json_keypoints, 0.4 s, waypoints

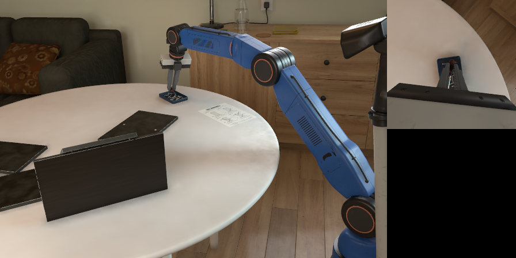R 1238 135 787, 33 3 -94, -20 -97 -10, 13. Camera -438 981 1457, 79 -45 -43, -51 -86 -4
{"arm": {"points": [1197.5, 131.6, 900.3, 1241.0, 151.4, 789.0, 1234.3, 119.4, 785.6]}}

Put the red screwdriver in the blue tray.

{"arm": {"points": [1196.4, 131.2, 890.9, 1239.2, 149.2, 779.3, 1233.6, 121.4, 776.4]}}
